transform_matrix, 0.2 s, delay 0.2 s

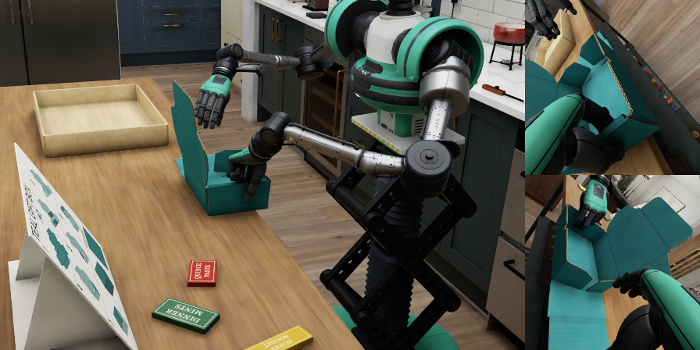R 446 -230 964, 25 15 -96, 45 86 25, 96, tips 15 -12 123, 21 105 124, 4 106 125, -13 106 121, -28 104 102. L 463 105 892, 22 4 -98, -5 100 3, 6, tips 15 -36 125, 23 -57 125, 6 -57 125, -10 -42 60, -21 -40 55. Base. Camera 930 1478 1552, -32 -87 -39, -94 34 2
right matrix: -0.859 0.448 0.250 0.446 0.492 0.857 0.153 -0.230 -0.146 0.255 -0.956 0.964; gripper: 0.096; thumb: 0.015 -0.012 0.123; index: 0.021 0.105 0.124; middle: 0.004 0.106 0.125; ring: -0.013 0.106 0.121; little: -0.028 0.104 0.102
left matrix: -0.975 -0.052 0.216 0.463 -0.044 0.998 0.042 0.105 -0.218 0.032 -0.975 0.892; gripper: 0.006; thumb: 0.015 -0.036 0.125; index: 0.023 -0.057 0.125; middle: 0.006 -0.057 0.125; ring: -0.010 -0.042 0.060; little: -0.021 -0.040 0.055
base: 0.000 0.000 0.000

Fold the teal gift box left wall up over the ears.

right matrix: -0.859 0.448 0.250 0.446 0.492 0.857 0.154 -0.230 -0.145 0.255 -0.956 0.964; index: 0.021 0.106 0.124; ring: -0.013 0.107 0.121
left matrix: -0.976 -0.052 0.211 0.462 -0.044 0.998 0.044 0.106 -0.213 0.033 -0.976 0.877; gripper: 0.000; thumb: 0.016 -0.045 0.122; index: 0.022 -0.053 0.124; middle: 0.006 -0.053 0.123; ring: -0.010 -0.043 0.058; little: -0.022 -0.041 0.052
